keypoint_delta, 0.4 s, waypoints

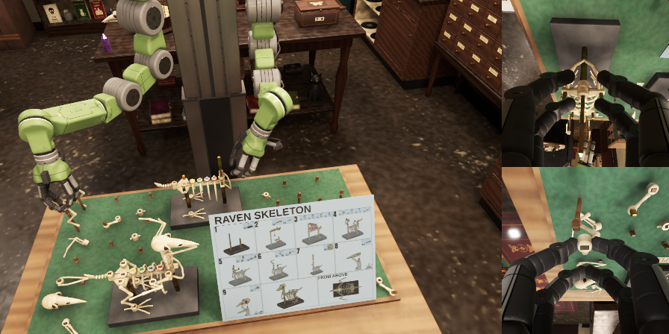R -594 814 723, 2 96 -27, 99 2 13, 10, tips 18 -14 146, 18 13 146, -18 5 145, -18 -5 145. L -71 787 831, -46 89 -6, 14 1 -99, 24, tips 18 20 147, 18 -20 146, -18 -19 146, -18 19 146. Base. Camera 979, -3 69 73, 100 4 0

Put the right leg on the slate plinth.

R655468501512500500491499497t500519491i500471485m500475485r500525485 L501500500501500496500500505i500500500m500500500r500500500 B500500500
